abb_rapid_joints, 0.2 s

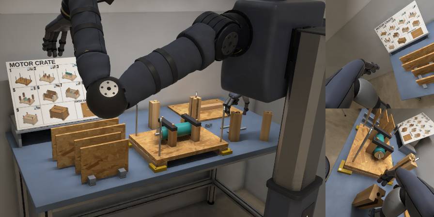R joints 22 83 -64 101 118 -26 -70, 372 -381 141, 0 -1 -100, 57 82 -1, 62, tips 15 8 124, 24 86 125, 7 85 125, -10 40 66, -21 39 60. L joints 12 66 27 119 71 -100 17, 427 446 495, 0 0 -100, -100 0 0, 96, tips 15 12 123, 21 -106 124, 4 -106 125, -13 -107 122, -28 -104 102. Torso joints 848. Base. Camera -521 986 737, 67 -66 -35, -69 -72 4
T_ROB_R: MoveAbsJ [21.9,82.9,-64.3,101.5,117.7,-25.6,-69.6], vmax, fine, tool0;
T_ROB_R: g_MoveTo 62.2;
T_ROB_R: Set_thumb [14.7,8.4,124.0];
T_ROB_R: Set_index [23.9,85.8,125.0];
T_ROB_R: Set_middle [6.6,85.4,125.1];
T_ROB_R: Set_ring [-10.1,39.9,66.0];
T_ROB_R: Set_little [-21.1,38.6,59.7];
T_ROB_L: MoveAbsJ [12.4,66.2,26.8,118.9,71.1,-100.4,16.7], vmax, fine, tool0;
T_ROB_L: g_MoveTo 96.0;
T_ROB_L: Set_thumb [15.0,12.0,123.1];
T_ROB_L: Set_index [21.1,-105.7,124.2];
T_ROB_L: Set_middle [4.0,-106.2,125.3];
T_ROB_L: Set_ring [-12.6,-106.9,121.5];
T_ROB_L: Set_little [-28.2,-104.4,102.2];
Set_torso [848.2];
Set_base [0.0,0.0,0.0];

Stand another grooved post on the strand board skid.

T_ROB_R: MoveAbsJ [20.9,80.8,-64.4,99.2,118.1,-24.8,-71.4], vmax, fine, tool0;
T_ROB_R: g_MoveTo 62.5;
T_ROB_R: Set_thumb [14.7,8.5,124.0];
T_ROB_R: Set_index [23.9,85.9,125.0];
T_ROB_R: Set_middle [6.5,85.8,124.8];
T_ROB_R: Set_ring [-10.3,40.6,65.2];
T_ROB_R: Set_little [-21.6,38.9,59.5];
Set_base [-0.2,0.0,0.0];
